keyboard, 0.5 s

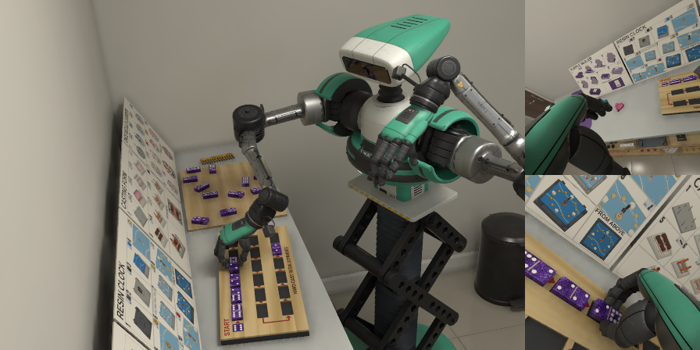R -147 950 1317, -10 99 7, -99 -9 -7, 21, tips 15 29 124, 24 65 126, 6 65 125, -10 43 55, -22 42 51. L 235 573 1092, -3 100 -1, 83 3 55, 96, tips 15 12 123, 21 -106 124, 4 -106 125, -13 -107 122, -28 -104 102. Base. Camera 992, -3 46 89, 100 7 0

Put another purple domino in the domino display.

R> d1 f4 k5 l3 x15 index 0 1 0 middle 0 1 1
